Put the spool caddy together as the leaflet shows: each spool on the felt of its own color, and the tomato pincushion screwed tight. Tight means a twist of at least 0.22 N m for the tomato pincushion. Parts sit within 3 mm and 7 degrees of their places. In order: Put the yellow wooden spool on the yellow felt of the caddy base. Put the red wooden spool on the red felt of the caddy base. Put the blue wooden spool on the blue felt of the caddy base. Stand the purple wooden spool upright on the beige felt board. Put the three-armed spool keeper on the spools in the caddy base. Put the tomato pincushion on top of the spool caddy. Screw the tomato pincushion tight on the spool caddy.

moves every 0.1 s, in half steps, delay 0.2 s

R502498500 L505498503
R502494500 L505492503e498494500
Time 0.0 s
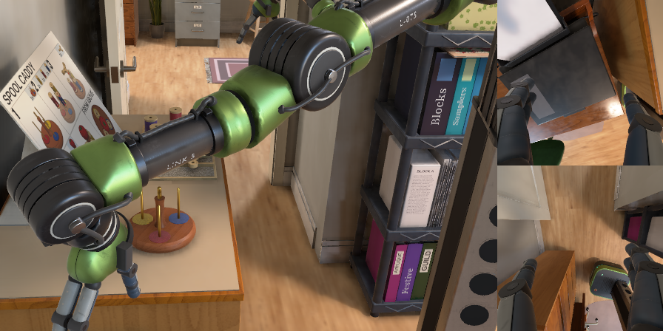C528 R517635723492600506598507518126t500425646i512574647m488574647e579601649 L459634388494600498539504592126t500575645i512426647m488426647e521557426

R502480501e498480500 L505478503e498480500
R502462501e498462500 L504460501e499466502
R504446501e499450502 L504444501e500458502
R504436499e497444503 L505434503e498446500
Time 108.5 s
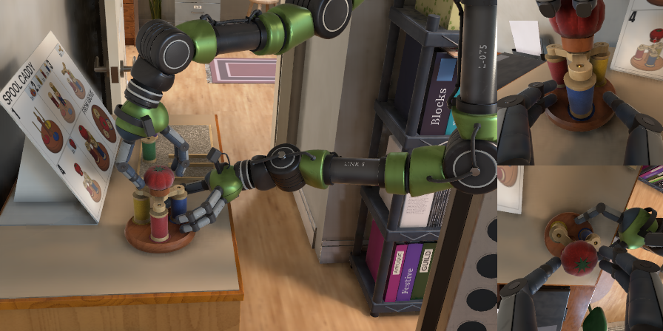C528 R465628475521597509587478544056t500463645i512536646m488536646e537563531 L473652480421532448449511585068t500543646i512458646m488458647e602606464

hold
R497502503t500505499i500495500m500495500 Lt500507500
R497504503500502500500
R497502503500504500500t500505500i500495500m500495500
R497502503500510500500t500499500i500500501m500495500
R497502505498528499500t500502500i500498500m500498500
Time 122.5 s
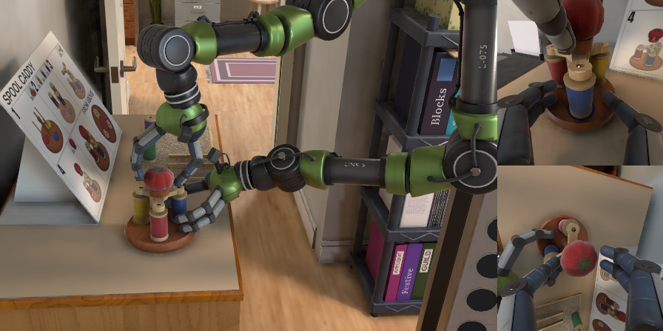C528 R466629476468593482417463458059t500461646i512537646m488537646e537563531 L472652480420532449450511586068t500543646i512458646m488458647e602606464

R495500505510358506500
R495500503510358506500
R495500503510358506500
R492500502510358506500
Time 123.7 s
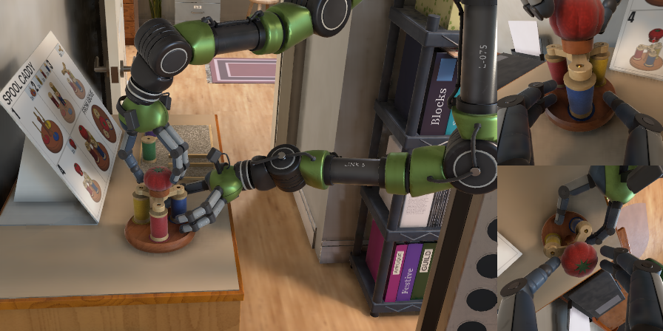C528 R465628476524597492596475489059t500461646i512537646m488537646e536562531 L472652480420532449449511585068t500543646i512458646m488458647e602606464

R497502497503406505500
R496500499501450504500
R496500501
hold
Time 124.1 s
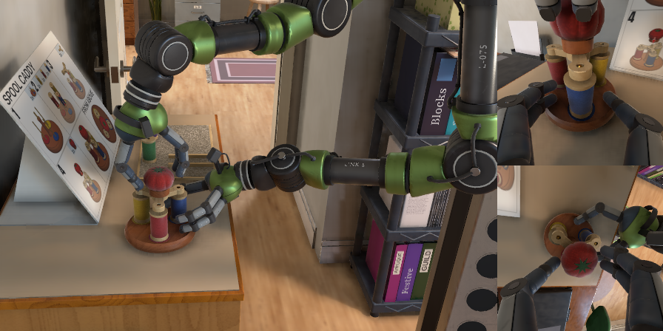C528 R465628476520597510586478545059t500461646i512537646m488537646e537562531 L472652480420532449449511585068t500543646i512458646m488458647e602606464

hold
hold
R499502502t500505500i500495500m500495500
Lm500506500
R497502503500502500500t500505500i500495500
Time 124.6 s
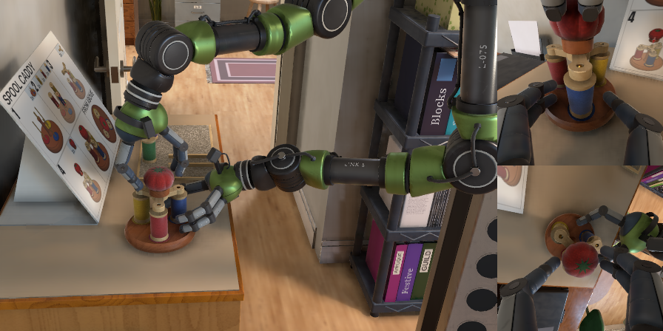C528 R465628476520598510586478547057t500463646i512537646m488536646e537563531 L472652480420532449449511585068t500543646i512458646m488458647e602606464

Rt500505500i500495500m500495500
R498502500500504500500t500501500i500495500m500500501
R498502500500506500500i500495500
R499502502500518498500t500507498i500496499m500495499
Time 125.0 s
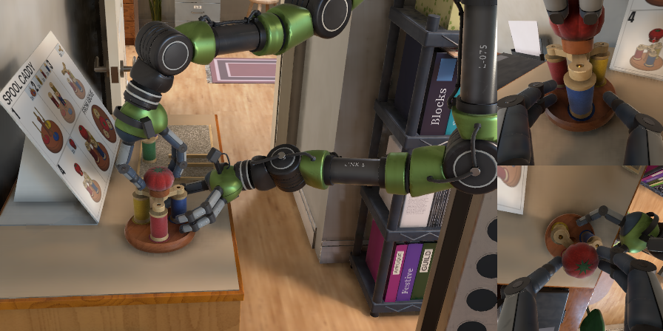C528 R465628476520598510586478546049t500467646i512531647m488533647e537563531 L472652480420532449449511585068t500543646i512458646m488458647e602606464

R497500503498536499500t500515496i500491498m500488497
R497500505495572497500t500520494i500486496m500484496
R497500507495604495500i500487497
R497500507492626494500i500486497 Lt500505500
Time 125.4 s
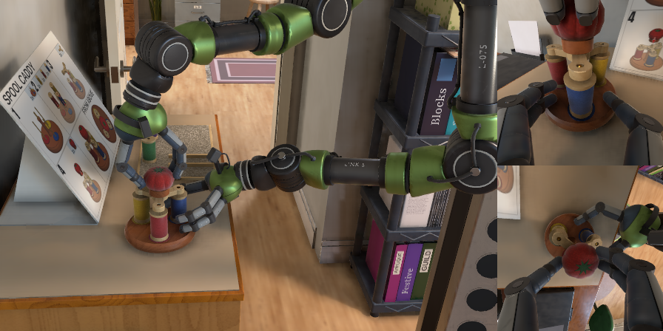C528 R465629476522597506591478534046t500468645i512530646m488532646e537562531 L472652480420532449449511585068t500543645i512458646m488458647e602606464

R499500506492636494500
R499500506493638496500
R501500506493640496500
R501500506492640494500
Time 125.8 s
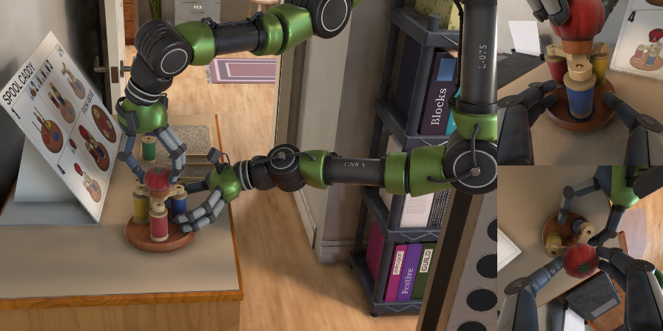C528 R465629477521596482586473457045t500470644i512530646m488533647e537563531 L472652480420532448449511585068t500543645i512458646m488458647e602606464

R503500503492640494500 Lm500507500
R503500503492638494500
R502500501492638494500
R502500500490638492500
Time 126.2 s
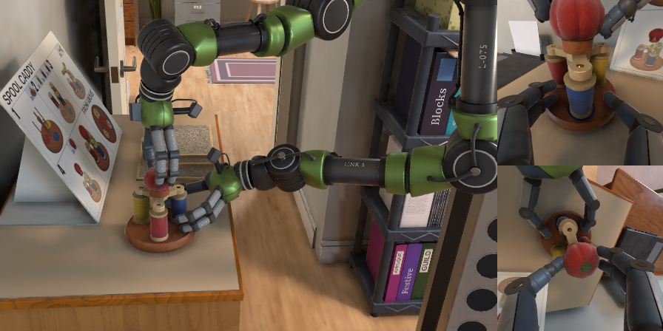C528 R466629477501595468526469409045t500470644i512531647m488533647e537564531 L472652480420532448449511585068t500543645i512458646m488458647e602606464

R501500498490638492500t500516496i500483495m500484496 Lt500504500m500506500
R500500498490638492500
R499502496490638492500
R497502497490640492500
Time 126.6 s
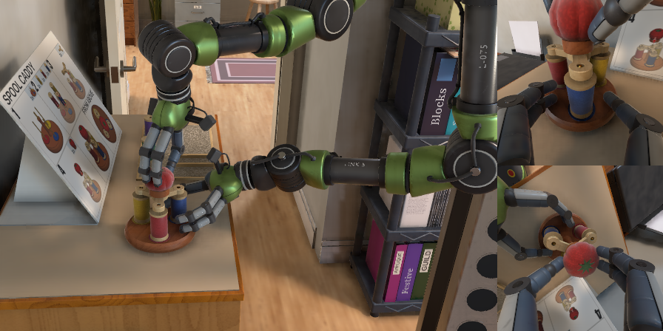C528 R466629477478593472451464420044t500470644i512531647m488531646e537564531 L472652480420532448449512585068t500544645i512458646m488458647e602606464

R497502497490640492500
R495502497490640492500
R493502497488640495500 Lt500503500m500505500
R493502497488640495500
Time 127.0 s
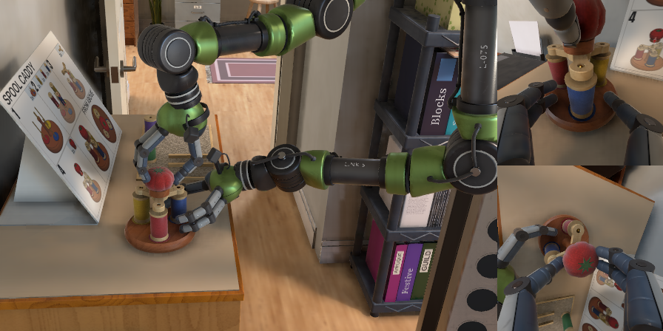C528 R467629476465593492408464484043t500470644i512530646m488531646e537562530 L473652480421532448449512585068t500544645i512458646m488459647e602606464

R491502498488640495500t500517496i500486496m500487497 Lt500502500
R492502500488640495500 Lt500502501
R492502500488640495500 Lm500504500
R492502500488640495500 Lt500502501
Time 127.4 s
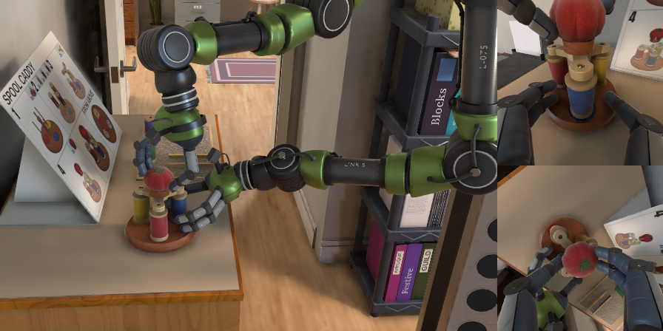C528 R466628475471594515426468558044t500469645i512529646m488530645e537562530 L472652480421532448449512585068t500544645i512458646m488459647e602606464

R490502502488638495500t500519496i500488497m500489498
R490504502488638495500 Lt500502500
R490504502488636495500
R492504502489622496500
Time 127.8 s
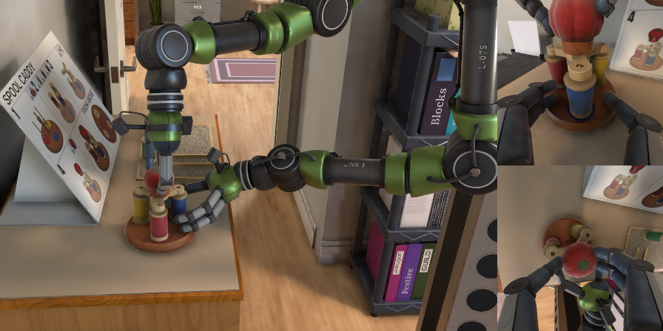C528 R466628475492596527492473596044t500467645i512528646m488529645e536561530 L472652480420532449450512586068t500543646i512458646m488458647e602606464

R493504504489606498500
R495504503492586500500
R495504503494568499500
R494504501494544501500t500521494i500490498m500490499 Lm500506500
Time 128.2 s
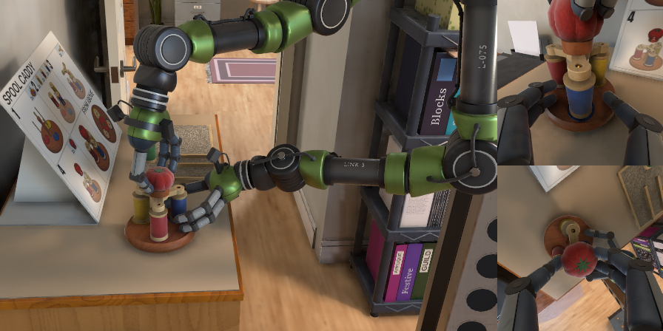C528 R465628476511597522552476582044t500467646i512527645m488529645e536561530 L472652481420532449450512586068t500543645i512458646m488457647e602606464

R496504501
hold
Lt500503501
R498504500499502502500
